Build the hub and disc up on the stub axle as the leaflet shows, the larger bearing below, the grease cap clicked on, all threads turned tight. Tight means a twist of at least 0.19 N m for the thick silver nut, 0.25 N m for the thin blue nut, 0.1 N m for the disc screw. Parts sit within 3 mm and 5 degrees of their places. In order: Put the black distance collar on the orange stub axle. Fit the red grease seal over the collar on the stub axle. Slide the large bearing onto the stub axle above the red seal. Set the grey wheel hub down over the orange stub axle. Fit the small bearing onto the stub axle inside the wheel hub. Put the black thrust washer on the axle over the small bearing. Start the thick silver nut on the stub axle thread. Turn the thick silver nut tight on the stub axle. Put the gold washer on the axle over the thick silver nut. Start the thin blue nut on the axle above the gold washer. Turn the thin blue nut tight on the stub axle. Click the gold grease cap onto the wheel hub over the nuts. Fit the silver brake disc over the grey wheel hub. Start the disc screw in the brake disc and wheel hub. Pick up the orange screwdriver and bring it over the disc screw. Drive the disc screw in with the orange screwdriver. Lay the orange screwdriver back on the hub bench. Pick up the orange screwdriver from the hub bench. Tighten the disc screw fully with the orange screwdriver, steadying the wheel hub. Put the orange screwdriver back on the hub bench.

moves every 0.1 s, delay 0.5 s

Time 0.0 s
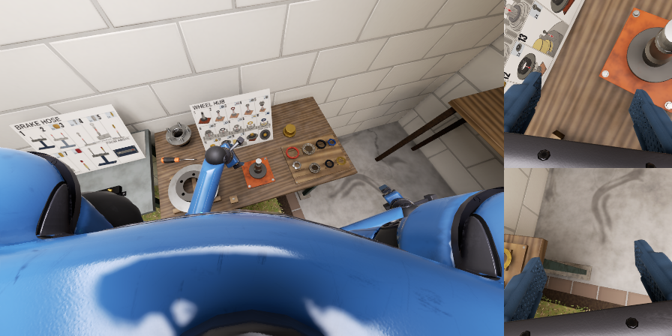C567 R651680293547576545556513418094e549648241 L478680346521586547553531421094e442648245

hold
R497501505499498500500 L493498499499498500500
R493503514498495499492 L482495498498495500500
R487507526496491498500 L468491498498491501500
R481510538495487497491 L454487497497487502500
R477511544494485496500 L446485496496484502500
R475512547494484496500 L443484496496483502500
R475512548495484496500 L442483497497483502500
R476512548496484497500 L442483497497483502500
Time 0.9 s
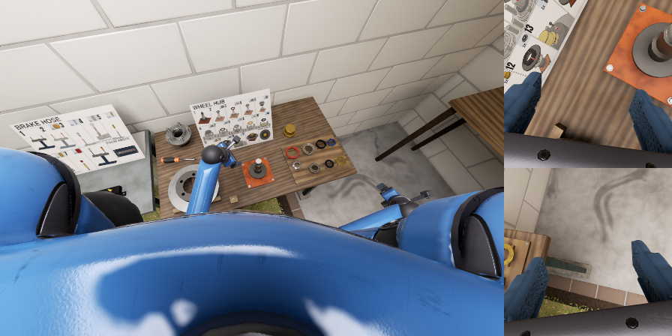C567 R648682299544577546563510423086e549648241 L470678346517587547558529424094e442648243

R476513548496485497500 L443483496497483502500
R476512548497487498500 L445483496498483503500
R475512548498488499500 L453486497499486503500
R476512547498489500500 L466490497499490502500
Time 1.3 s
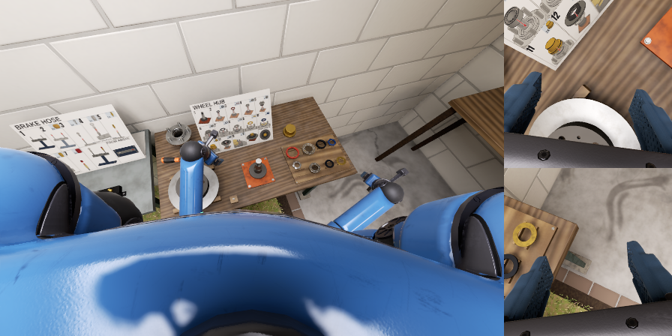C567 R637687320538579548579499439080e552649242 L446671344504589545575527439094e444648244

R476512547499491501500 L480494498500494501500
R476511547500493502500
R476512547500494503500
R476512548501495503500
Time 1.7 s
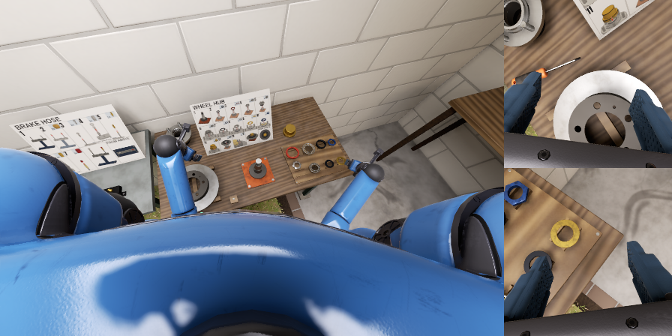C567 R627693341531580551590493457080e558648250 L423664343491591541586528458094e445649250

R476511547501495503500
R477511544501495503500
R482509536501497503500
R487506526500498502500
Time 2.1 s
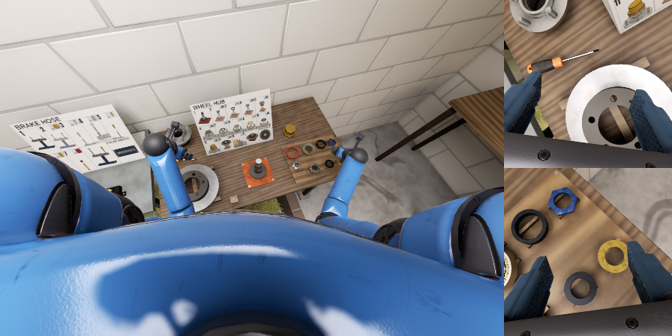C567 R616699363523582553595495468080e563645262 L418663342488591541588528462094e444649251

R493502514500498501500
R498500504
hold
R500499500
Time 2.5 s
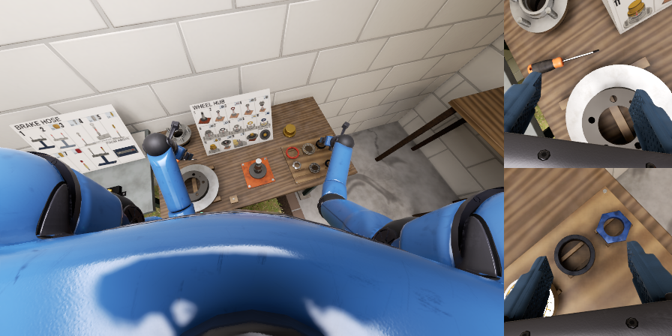C567 R607704382516582555597499474080e567640277 L418663342488591541588528462094e444649251

hold
R500505500
R500513500
R500519500
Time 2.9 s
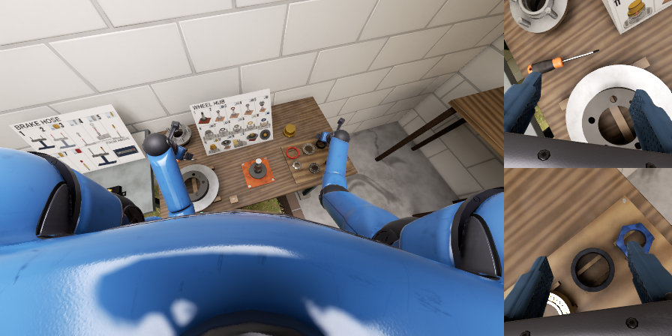C567 R605705386514582555597499476080e567638281 L418663342488591541588528462094e444649251

R500522500501501501500
R500521500
R500516500500500500500
R500508500
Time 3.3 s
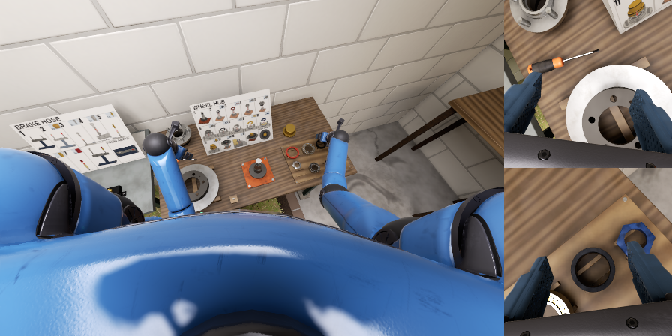C567 R605706386514582556597500476080e567638281 L418663342488591541588528462094e444649251

R500503499
hold
R500500500500500500469
hold
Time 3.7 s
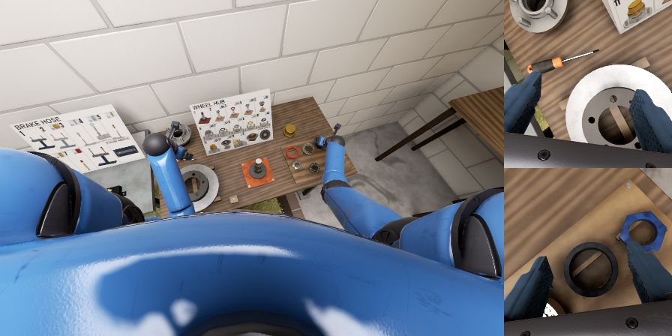C567 R605715386514582556597501475080e569636285 L418663342488590541588528462094e444649251

hold
R500499500
hold
hold
hold
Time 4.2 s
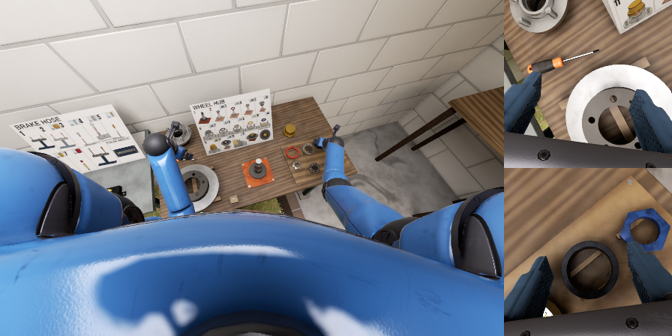C567 R605717386514582556597500476080e569635286 L418663342488590541588528462094e444649251

hold
hold
R500498500
R500489500
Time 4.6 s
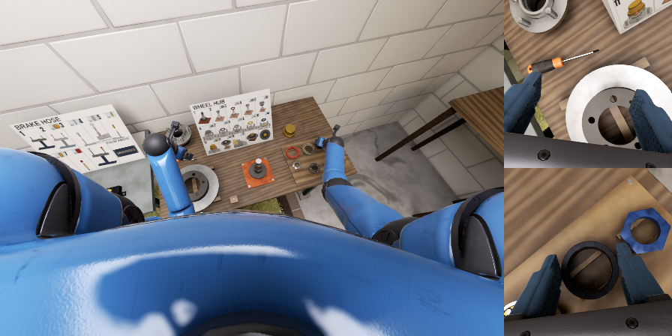C567 R605717386514582556597500476059e569635286 L418663342488591541588528462094e444649251

R497478498500499500500
R486470493499496500500
R473466487498492500500
R463466483498489499500
R457468481499488499500
R454470480499487500500
R454471480498486501500
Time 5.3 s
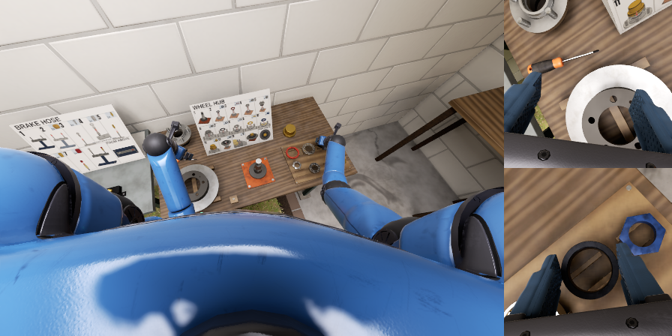C567 R603711385513582556597500477059e566638280 L418663342488591541588528462094e444649251

R454472480498486501500
R454473479499487500500
R452475479500487500500
R450479478500486501500
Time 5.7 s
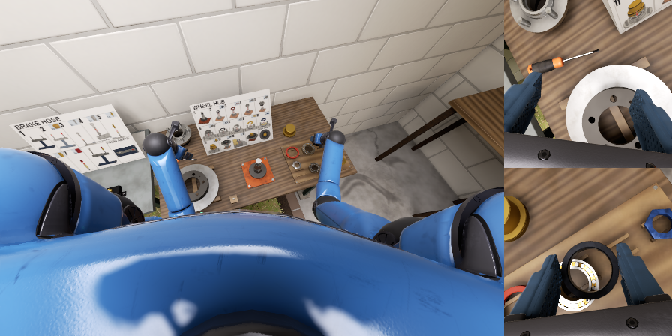C567 R587696378505583555600498493059e559644268 L418663342488591541588528462094e444649251

R449484477500486501500
R448489477500487501500
R447495477500487501500
R447500476500487501500
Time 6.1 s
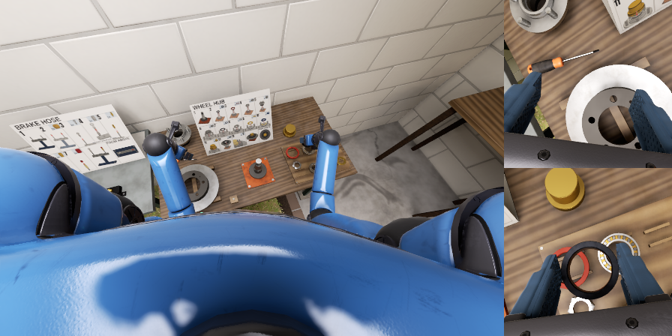C567 R566684369494584553599498513059e554647259 L418663342488591541588528462094e444649251

R447503476501487502500
R447504476501488502500
R448504476501488502500
R452504478501489502500
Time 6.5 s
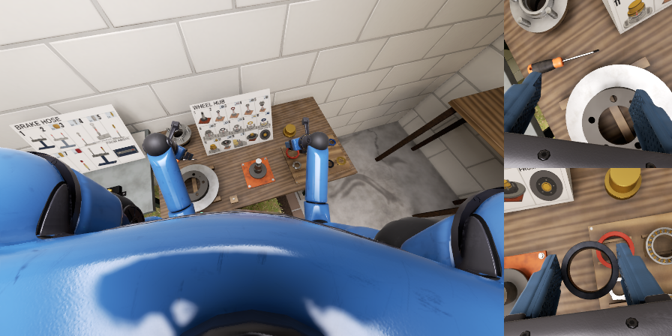C567 R546677360484584552595499531059e552648253 L418663342488591541588528462094e444649251

R462503483501492501500
R474502489501494501500
R487502495
hold
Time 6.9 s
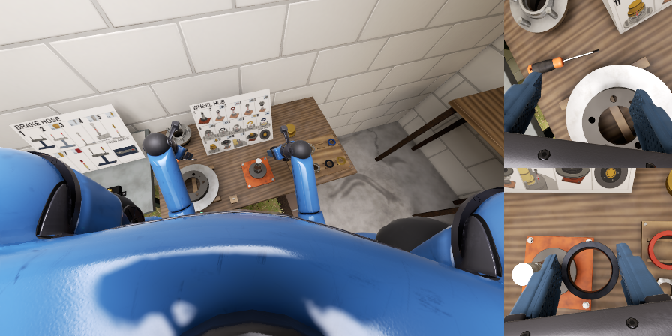C567 R520678349472583548587500550059e551649243 L418663342488591541588528462094e444649251

hold
hold
R500508500500500499500
R499518500
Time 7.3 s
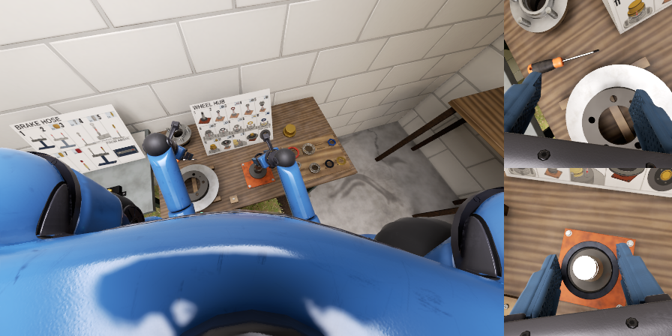C567 R505679342466582546580500559059e552649242 L418663342488591541588528462094e444649251

R499527500500500499500
R500533500
R500538500
R500540500
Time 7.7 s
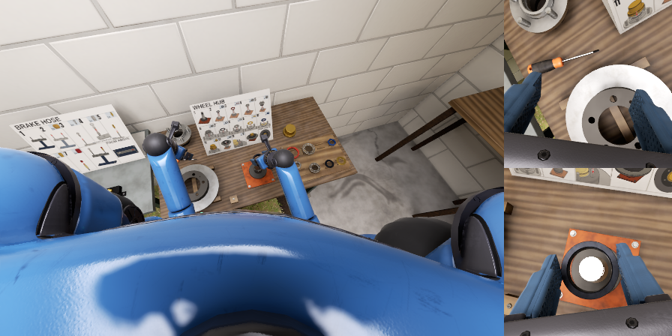C567 R505680342466582546580500559059e551649242 L418663342488590541588528462094e444649251

R501534500
R501526500
R500520500
R500515500
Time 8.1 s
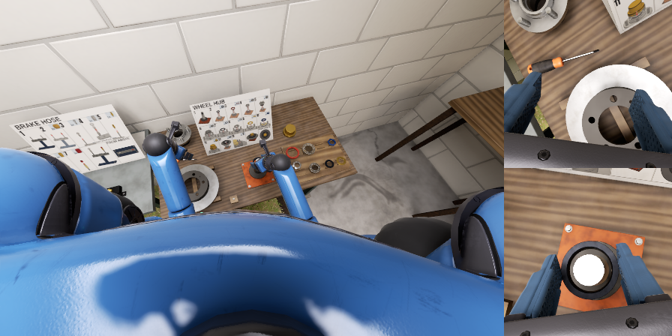C567 R505693342467583546580499560059e552649241 L418663342488591541588528462094e444649251

R500508500
hold
hold
R500500500500500500512
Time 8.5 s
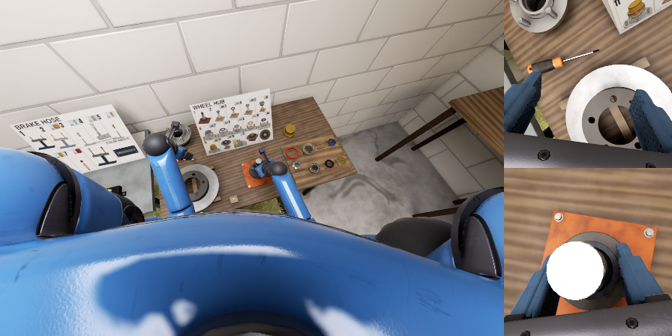C567 R505708342467583546580499559059e552649241 L418663342488590541588528462094e444649251

hold
hold
hold
hold
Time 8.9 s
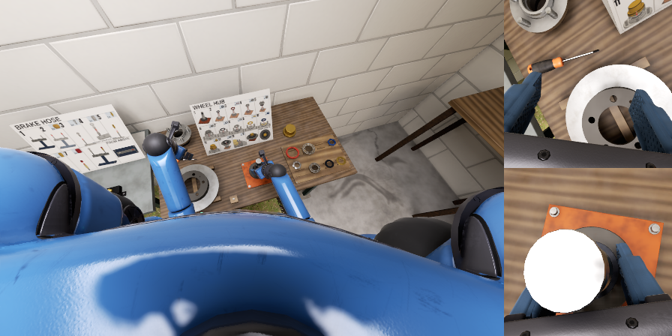C567 R505711343467582546580499559059e552649242 L418663342488590541588528462094e444649251

hold
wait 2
R503491495
R509482489500500500506
R519479480500502499500
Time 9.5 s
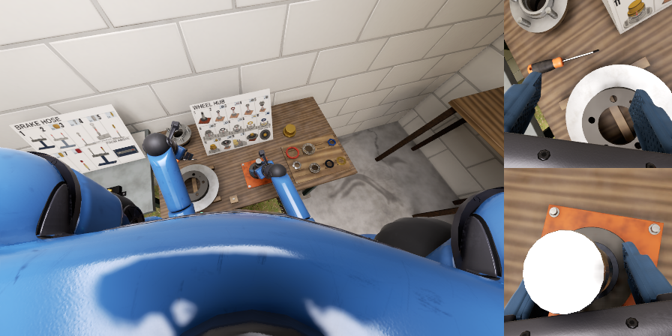C567 R505711343467582546580499560071e552649242 L418663342488591541588528462094e444649251

R529481475500504499513
R540488480500508499500
R549496491500511500514 L500499500
R551500508499512500500
R550501524499513500500
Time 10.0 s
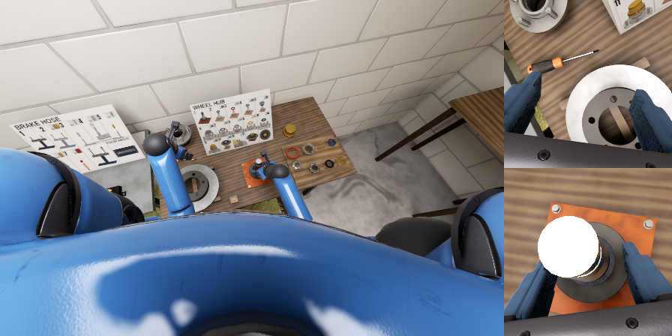C567 R508706339467583546581499559071e553648238 L418663342488591541588528462094e444648251

R547501534500513500500
R544502539500513500500
R540503543500513500500
R534503546501512500503
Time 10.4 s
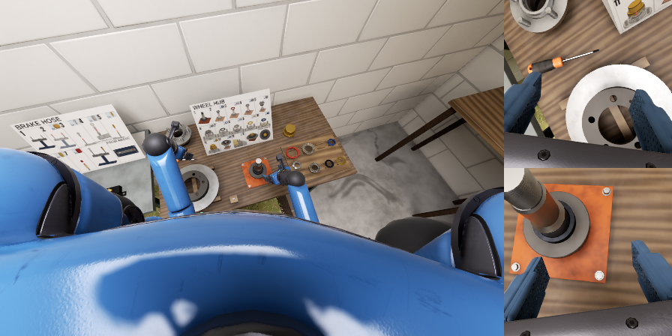C567 R526702333474583549588499548089e555647226 L418663343488590541588528462094e444649252

R526504549501512500500
R519506548501511500500
R512505539501508499500
R507502526501506499500
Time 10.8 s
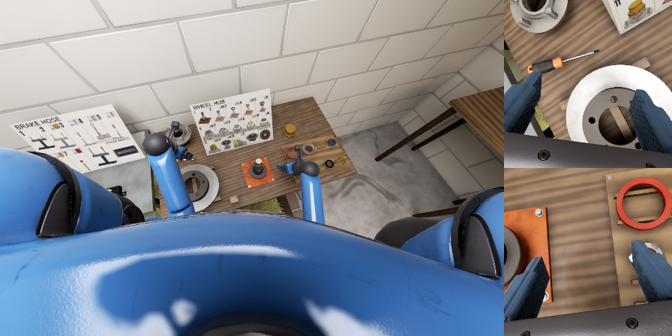C567 R547702347483583553595500530089e551648234 L418663342488591541588528462094e444649251

R504500513501503500500
hold
hold
hold
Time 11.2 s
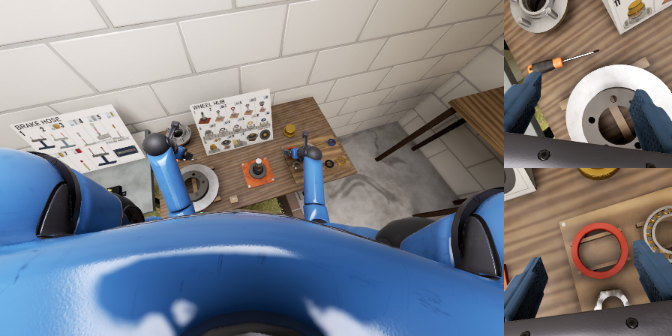C567 R558705369492582556599500513092e553647257 L418663342488591541588528462094e444649251

R500508500 L500500500
R500517500
R500522500
R500523499
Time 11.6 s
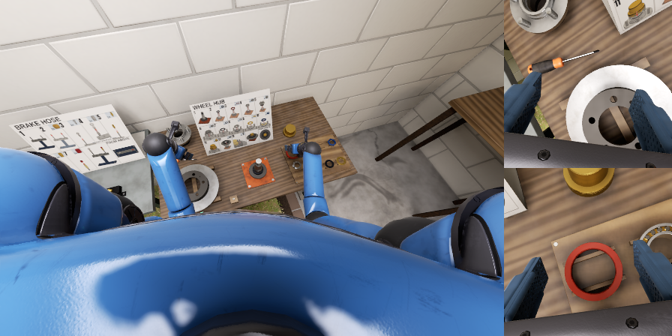C567 R559705372494582557599500510092e554647260 L418663342488590541588528462094e444649251

R500519499
R500513500
R500507500
hold
